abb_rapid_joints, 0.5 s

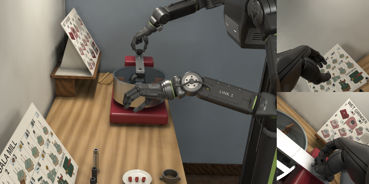R joints -9 77 -12 112 49 -44 36, 453 -402 274, 0 0 -100, 100 1 0, 25, tips 13 21 104, 20 58 105, 6 59 105, -9 36 47, -18 35 43. L joints -14 39 -1 121 3 -34 36, 501 309 304, 57 0 -82, -82 0 -57, 22, tips 12 -22 104, 18 -57 106, 3 -57 106, -11 -58 102, -23 -59 92. Torso joints 925. Base. Camera 528 1307 795, -4 -91 -40, -100 3 5
T_ROB_R: MoveAbsJ [-8.6,77.3,-11.7,112.1,48.9,-43.8,35.7], vmax, fine, tool0;
T_ROB_R: g_MoveTo 25.3;
T_ROB_R: Set_thumb [12.9,20.8,104.0];
T_ROB_R: Set_index [20.2,58.0,104.7];
T_ROB_R: Set_middle [5.5,59.5,104.9];
T_ROB_R: Set_ring [-8.7,36.0,46.9];
T_ROB_R: Set_little [-18.2,34.9,42.7];
T_ROB_L: MoveAbsJ [-14.4,38.7,-0.6,120.9,2.8,-33.6,36.2], vmax, fine, tool0;
T_ROB_L: g_MoveTo 22.4;
T_ROB_L: Set_thumb [12.5,-21.8,104.2];
T_ROB_L: Set_index [18.2,-56.6,105.6];
T_ROB_L: Set_middle [2.8,-57.2,105.6];
T_ROB_L: Set_ring [-10.7,-57.6,102.5];
T_ROB_L: Set_little [-22.9,-59.1,91.9];
Set_torso [925.5];
Set_base [0.0,0.0,0.0];

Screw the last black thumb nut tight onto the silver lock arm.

T_ROB_R: MoveAbsJ [-8.0,75.2,-13.2,110.6,47.6,-42.9,34.2], vmax, fine, tool0;
T_ROB_R: g_MoveTo 10.0;
T_ROB_R: Set_thumb [13.5,29.1,102.1];
T_ROB_R: Set_index [19.7,55.0,104.0];
T_ROB_R: Set_middle [5.5,54.5,103.3];
T_ROB_R: Set_ring [-9.0,35.3,47.4];
T_ROB_R: Set_little [-17.9,34.9,42.7];
T_ROB_L: Set_index [18.1,-56.3,105.5];
T_ROB_L: Set_middle [2.9,-56.9,105.5];
T_ROB_L: Set_little [-23.5,-59.2,91.9];
Set_base [0.1,0.1,0.0];
